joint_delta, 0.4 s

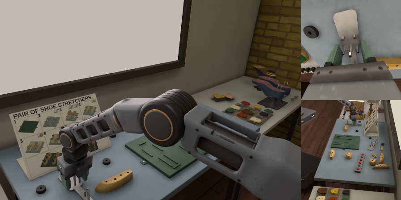R joints -35 71 53 -3 46 14, 589 358 33, 16 7 -99, 39 -92 0, 52. Torso joints 524. Base. Camera -70 384 600, 84 -36 -40, -37 -93 5

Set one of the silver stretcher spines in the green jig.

R500505496500499500478
